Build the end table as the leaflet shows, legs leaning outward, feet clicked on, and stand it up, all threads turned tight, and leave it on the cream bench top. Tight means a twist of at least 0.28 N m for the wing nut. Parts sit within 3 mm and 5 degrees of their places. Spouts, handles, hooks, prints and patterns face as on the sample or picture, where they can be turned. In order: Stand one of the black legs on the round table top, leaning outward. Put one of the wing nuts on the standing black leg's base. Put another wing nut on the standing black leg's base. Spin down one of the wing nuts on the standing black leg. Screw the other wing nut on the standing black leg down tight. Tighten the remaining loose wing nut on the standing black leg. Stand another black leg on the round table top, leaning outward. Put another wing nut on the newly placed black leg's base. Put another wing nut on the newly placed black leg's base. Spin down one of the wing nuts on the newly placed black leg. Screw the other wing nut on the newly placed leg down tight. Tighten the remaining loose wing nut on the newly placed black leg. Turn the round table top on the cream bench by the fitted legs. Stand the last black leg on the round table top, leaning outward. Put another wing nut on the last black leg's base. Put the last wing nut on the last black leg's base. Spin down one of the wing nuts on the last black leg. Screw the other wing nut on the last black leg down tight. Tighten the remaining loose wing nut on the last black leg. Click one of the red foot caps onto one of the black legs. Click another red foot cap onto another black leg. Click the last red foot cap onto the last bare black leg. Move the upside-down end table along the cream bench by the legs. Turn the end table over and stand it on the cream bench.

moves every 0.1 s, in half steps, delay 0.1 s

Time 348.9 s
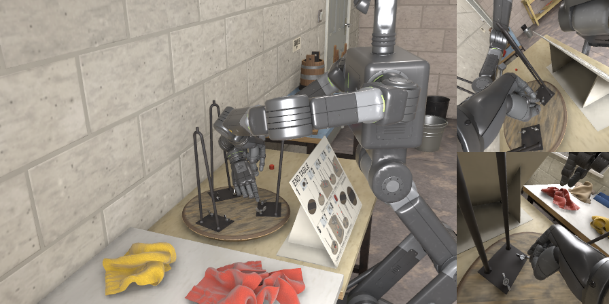C522 R516683603525596489502488401000t521544580i517549625m506544574r490540566l478538560e555631683 L516647578511599502453507412007t515469624i516437625m506457574r490460566l479460560e529577492

R521496530468522527500
R520508528470520527500
R514524519477516521500
R507532511487510512500
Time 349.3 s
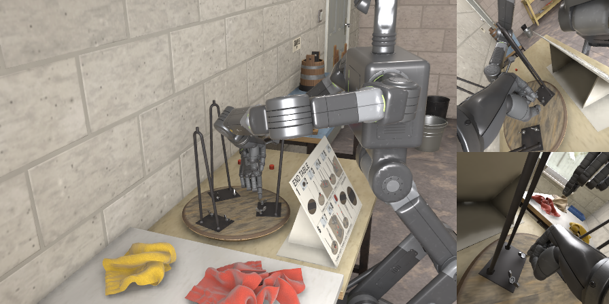C522 R519685607507595470493470405000t521544580i517548625m506544574r490540566l478538560e570635694 L517647579511599502453507412007t515469624i516437625m506457574r490460566l479460560e529577492

R503528503
R502514499
hold
hold
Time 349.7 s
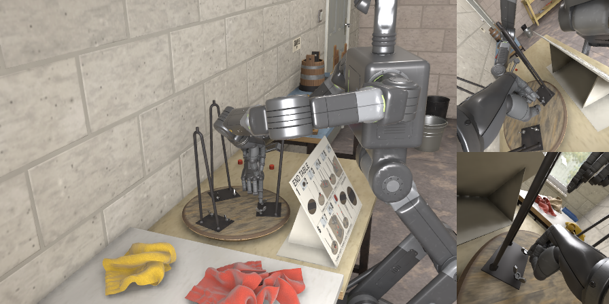C522 R519688608506595469493469405000t521544580i517548625m506544574r490540566l478538560e573636694 L516647579511599502453507412007t515469624i516437625m506457574r490460566l479460560e529577492

R502500499
R504516499
R506532498
R514530498
R519514495
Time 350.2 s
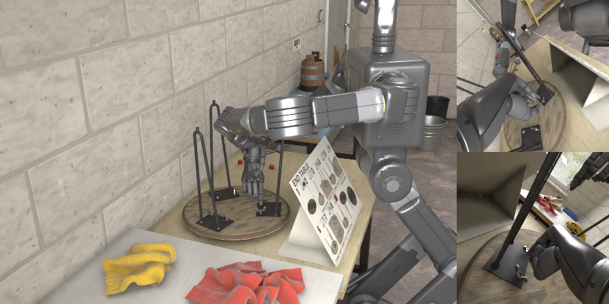C522 R519692607506595469493469405000t521544580i517548625m506544574r490540566l478538560e573638692 L517647579511599502453507412007t515469624i516437625m506457574r490460566l479460560e529577492

R524502483
R525500468e501502498
R514500461e491506488
R503498458e485508481
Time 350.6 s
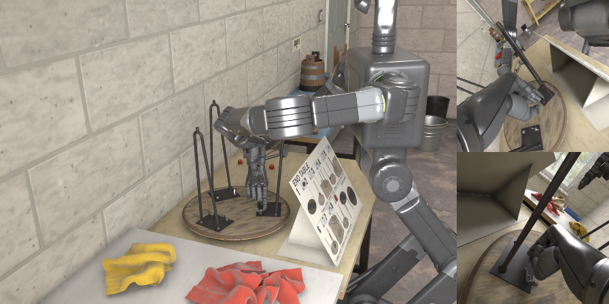C522 R523693604506595469493469405000t521544580i518546624m506544574r490540566l478538560e574639692 L517647579511599502453507412007t515469624i516437625m506457574r490460566l479460560e529577492

R486498464i499503501e479510475
R474496474e476506473
R464496489i499505502e476502480
R460498507i499505502e479498485
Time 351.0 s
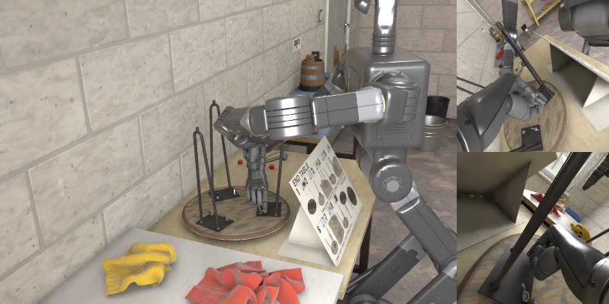C522 R520693598507595469493469405000t521544580i518545624m506544574r490540566l478538560e570640688 L517647579511599502453507412007t515469624i516437625m506457574r490460566l479460560e529577492

R465498522
R472498535i499503501
R486498541i499501500
R500498544i500501500
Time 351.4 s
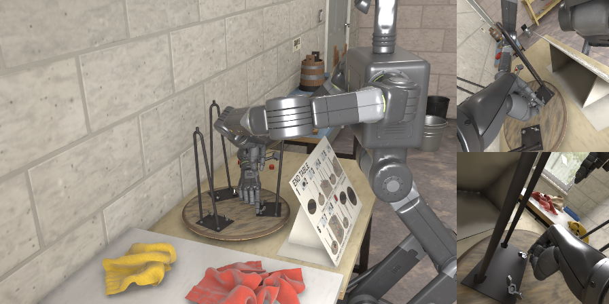C522 R514693602506595469493469405000t521544580i516553626m506544574r490540566l478538560e568639687 L517647578511599502453507412007t515469624i516437625m506457574r490460566l479460560e529577492

R516500537i500498499
R530500527i500497499
R541500512500500500500
R543500497i500498499
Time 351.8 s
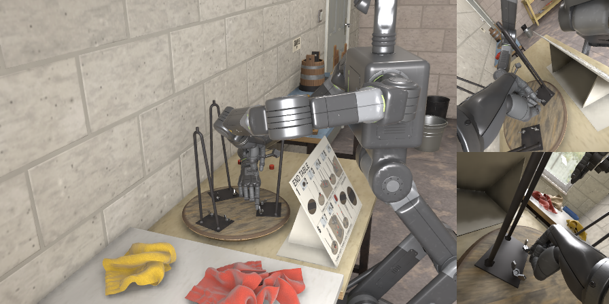C522 R517693607506595469493469405000t521544580i517550625m506544574r490540566l478538560e573638692 L516647579511599502453507412007t515469624i516437625m506457574r490460566l479460560e529577492

R538500479i500499500
R530500467
R516500458i500501501
R501500458i499502501
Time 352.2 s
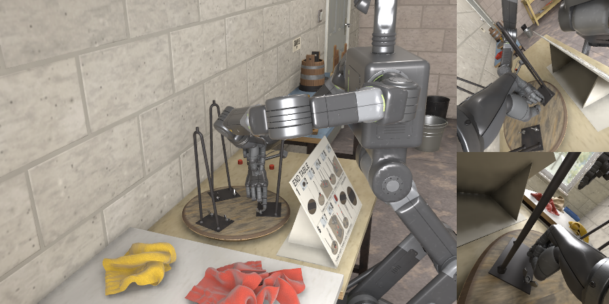C522 R523694603506595469493469405000t521544580i518545623m506544574r490540566l478538560e574639691 L517647579511599502453507412007t515469624i516437625m506457574r490460566l479460560e529577492

R483498467i499504501
R471498477i499506502
R463496494i499504501
R461496509
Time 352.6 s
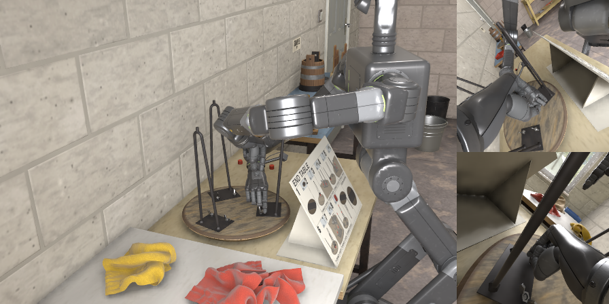C522 R519694598507595469493469405000t521544580i518545623m506544574r490540566l478538560e570641687 L517647579511599502453507412007t515469624i516437625m506457574r490460566l479460560e529577492

R466498526i499504501
R473498537i499505502
R489498544e504486522
R504498545i499504501
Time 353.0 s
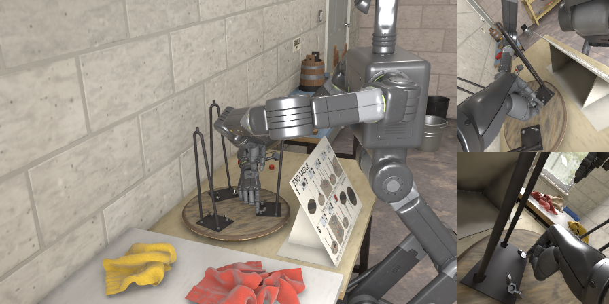C522 R514694603506595468493469405000t521544580i517551626m506544574r490540566l478538560e569640687 L517647578511599502453507412007t515469624i516437625m506457574r490460566l479460560e529577492

R522498535i499500500
R534500524i500498499
R541500507
R543500490i500499500
